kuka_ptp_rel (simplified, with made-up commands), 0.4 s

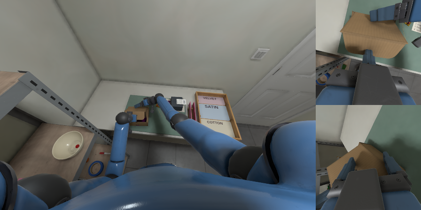R joints -14 39 33 56 -58 -36, 653 89 117, 18 77 -62, 49 -61 -62, 85. L joints -11 -3 115 -1 -83 2, 508 136 170, 48 -8 -88, -15 -99 0, 0. Torso joints 740. Base. Head -7 55. Camera 102 -9 896, 57 -7 -82, -12 -99 0

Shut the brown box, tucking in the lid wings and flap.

R: PTP_REL {A1 -0.22, A2 -0.63, A3 0.96, A4 -0.14, A5 0.20, A6 -2.30}
L: PTP_REL {A1 -0.26, A2 -3.89, A3 -2.35, A4 -0.69, A5 13.58, A6 0.41}
L: GRIP(3.0)
